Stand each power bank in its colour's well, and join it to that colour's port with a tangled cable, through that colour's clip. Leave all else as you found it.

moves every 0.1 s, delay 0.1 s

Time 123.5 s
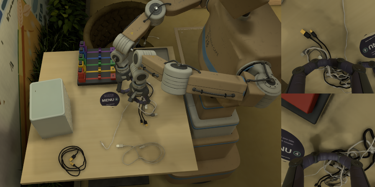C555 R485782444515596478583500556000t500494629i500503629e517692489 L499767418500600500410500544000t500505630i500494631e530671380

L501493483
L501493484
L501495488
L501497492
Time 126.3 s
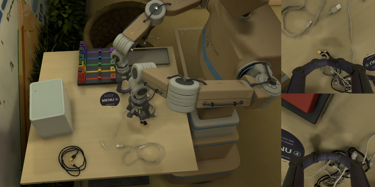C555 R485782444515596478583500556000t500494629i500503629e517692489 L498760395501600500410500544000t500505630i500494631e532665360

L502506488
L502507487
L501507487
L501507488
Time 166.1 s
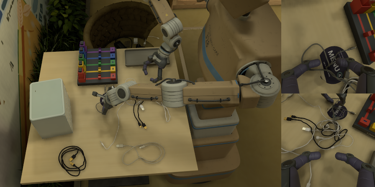C555 R510763452455584470444500583030t500476630i500523631e513674508 L457779426469585543522463590032t500525630i500476630e531696383

hold
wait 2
L503496499
L503494499
L503489499
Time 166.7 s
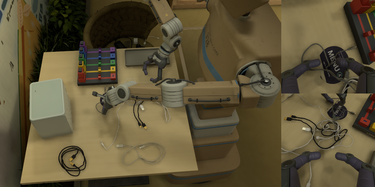C555 R510763452455584470444500583030t500476630i500523631e513674508 L457779426469585543522463590032t500525630i500476630e531696382

L503482500
L505475499
L510469498499500499500
L519469495498500498500
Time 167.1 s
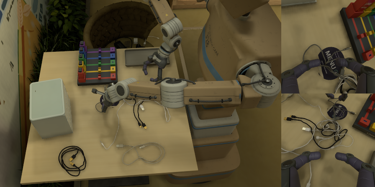C555 R510763452455584470444500583030t500476630i500523631e513674508 L457772426469585543523463590032t500525630i500476630e530689378

L530473493497500497500
L537477491497500496500
L539478491496501495500e505476476
L534481492496501495500
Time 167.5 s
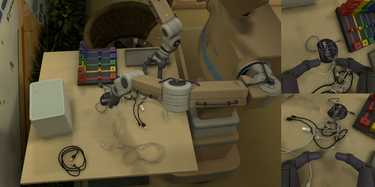C555 R510763452455584470444500583030t500476630i500523631e513674508 L468760423471587539521466592032t500525630i500476630e530675365

L526487494497501496500
L517492496498500497500
hold
L502498500
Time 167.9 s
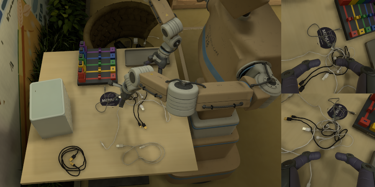C555 R510763452455584470444500583030t500476630i500523631e513674508 L479754420476590535520469593032t500525630i500476630e532668358

hold
hold
hold
hold
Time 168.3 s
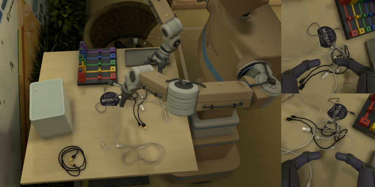C555 R510763452455584470444500583030t500476630i500523631e513674508 L480754420476591535520469593032t500525630i500476630e532667358

L500500501
hold
hold
R500498500t500502500i500499500 L502498500i500501500
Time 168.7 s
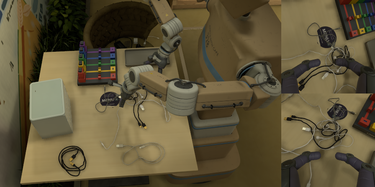C555 R510763452455584470444500583030t500476630i500523631e513674508 L479755420476591535520469593032t500525630i500476630e532668359

R495495498501497500500t500505500i500495500 L506493497502503500500t500496500i500505500
R488490497502493500500t500505500 L512488493505506500500
R478484495504487498500t500504500i500495500 L520480487509509500500t500496500i500504500
R469478492505482497500i500495500 L526474482512512500500t500497500i500504500
